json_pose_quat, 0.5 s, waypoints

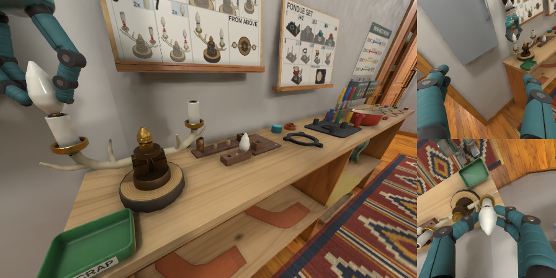R 477 51 1049, 0 0 -100, 42 91 0, 24, tips 0 -20 145, 12 21 146, -12 21 146. L 169 442 1155, 88 -43 -20, -47 -78 -41, 126, tips 0 75 145, 12 -74 147, -12 -74 147. Base. Head -29 25. Camera 189 -46 1071, 79 -45 -42, -49 -87 0
{"right": {"position": [0.477, 0.051, 1.049], "rotation": [0.001, -0.214, -0.977, -0.001], "gripper": 0.024, "thumb": [0.000, -0.020, 0.145], "index": [0.012, 0.021, 0.146], "middle": [-0.012, 0.021, 0.146]}, "left": {"position": [0.169, 0.442, 1.155], "rotation": [0.008, 0.701, -0.332, 0.631], "gripper": 0.126, "thumb": [0.000, 0.075, 0.145], "index": [0.012, -0.074, 0.147], "middle": [-0.012, -0.074, 0.147]}, "base": [0.000, 0.000, 0.000], "head": [-0.513, 0.431]}

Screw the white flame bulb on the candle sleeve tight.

{"right": {"position": [0.475, 0.053, 1.050], "rotation": [0.004, -0.095, -0.995, -0.005], "gripper": 0.033, "thumb": [0.000, -0.026, 0.145], "index": [0.012, 0.026, 0.146], "middle": [-0.012, 0.026, 0.146]}, "left": {"position": [0.169, 0.443, 1.155]}}
